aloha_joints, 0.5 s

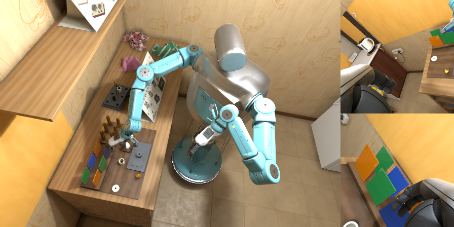R joints 89 17 -111 63 55 -62 92, 638 -172 136, -1 0 -100, 89 -46 -1, 50, tips 15 14 125, 24 79 125, 6 79 126. L joints 84 44 -51 140 69 -115 80, 376 171 387, 0 0 -100, -100 0 0, 96, tips 15 12 123, 21 -106 124, 4 -106 125. Torso joints 379. Base. Camera 807 391 1271, -41 -41 -82, -77 63 7
[1.458, 0.768, -0.890, 2.445, 1.204, -2.008, 1.392, 1.00, 0.015, 0.012, 0.123, 0.021, -0.106, 0.124, 0.004, -0.106, 0.125, 1.547, 0.297, -1.943, 1.108, 0.960, -1.087, 1.598, 0.52, 0.015, 0.014, 0.125, 0.024, 0.079, 0.125, 0.006, 0.079, 0.126, 0.379, 0.000, 0.000, 0.000]

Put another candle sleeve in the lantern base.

[1.458, 0.769, -0.889, 2.446, 1.205, -2.008, 1.392, 1.00, 0.015, 0.012, 0.123, 0.021, -0.106, 0.124, 0.004, -0.106, 0.125, 1.407, 0.217, -1.938, 0.903, 0.944, -0.772, 1.280, 0.52, 0.015, 0.014, 0.125, 0.024, 0.079, 0.125, 0.006, 0.079, 0.125, 0.379, 0.000, 0.000, 0.000]
